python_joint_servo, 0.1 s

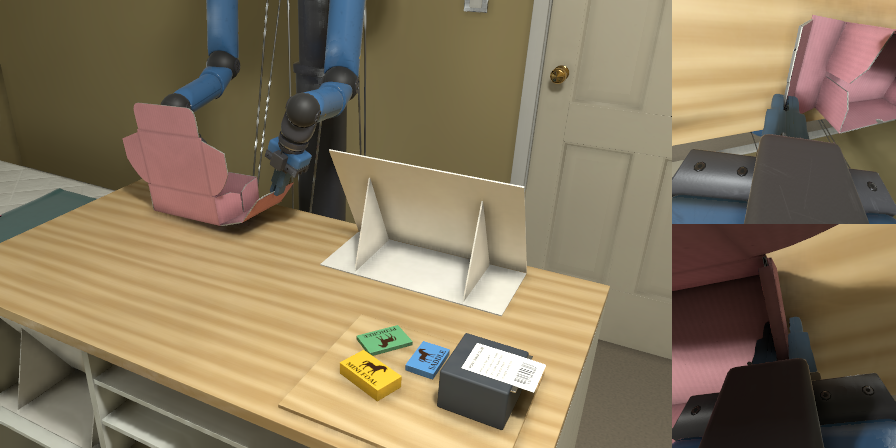R joints -15 0 89 -3 -74 19, 477 -118 38, 26 2 -96, -5 -100 -4, 14. L joints 15 10 90 21 -106 -14, 480 244 122, -2 -37 -93, -5 -93 37, 3. Torso joints 797. Base. Camera 1669 1103 737, -78 -45 -44, -51 86 0
right.servo_j([-0.270, -0.008, 1.556, -0.052, -1.284, 0.332])
right.gripper.move(0.014)
left.servo_j([0.266, 0.178, 1.571, 0.370, -1.857, -0.238])
left.gripper.move(0.003)
torso.move(0.797)
base.move(0.000, 0.000, 0.000)

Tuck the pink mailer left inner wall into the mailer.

right.servo_j([-0.280, -0.004, 1.545, -0.091, -1.292, 0.338])
right.gripper.move(0.000)
left.servo_j([0.241, 0.171, 1.555, 0.352, -1.821, -0.228])
left.gripper.move(0.026)
